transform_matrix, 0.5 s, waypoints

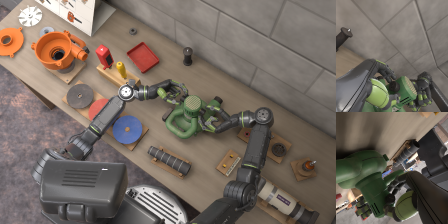R 520 -35 143, 6 100 -1, -87 5 -50, 31, tips 15 24 124, 24 70 125, 6 70 125, -10 40 66, -22 39 59. L 524 74 145, -5 -100 0, -100 5 1, 31, tips 15 -24 124, 24 -70 125, 6 -70 125, -10 -40 66, -22 -39 60. Base. Camera 92 -218 1363, 27 23 -93, 55 -83 -5
right matrix: 0.495 -0.867 0.057 0.520 -0.034 0.046 0.998 -0.035 -0.868 -0.496 -0.007 0.143; gripper: 0.031; thumb: 0.015 0.024 0.124; index: 0.024 0.070 0.125; middle: 0.006 0.070 0.125; ring: -0.010 0.040 0.066; little: -0.022 0.039 0.059
left matrix: 0.006 -0.999 -0.050 0.524 0.001 0.050 -0.999 0.074 1.000 0.006 0.001 0.145; gripper: 0.031; thumb: 0.015 -0.024 0.124; index: 0.024 -0.070 0.125; middle: 0.006 -0.070 0.125; ring: -0.010 -0.040 0.066; little: -0.022 -0.039 0.060
base: 0.000 0.000 0.000

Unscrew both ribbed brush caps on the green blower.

right matrix: 0.534 -0.843 0.071 0.519 -0.040 0.059 0.997 -0.035 -0.845 -0.535 -0.002 0.144; gripper: 0.019; thumb: 0.015 0.030 0.124; index: 0.024 0.061 0.125; middle: 0.006 0.063 0.125; ring: -0.010 0.040 0.065; little: -0.021 0.039 0.058
left matrix: 0.044 -0.996 -0.082 0.525 -0.005 0.082 -0.997 0.073 0.999 0.044 -0.001 0.145; gripper: 0.018; thumb: 0.015 -0.030 0.124; index: 0.024 -0.061 0.125; middle: 0.006 -0.061 0.125; little: -0.021 -0.039 0.060
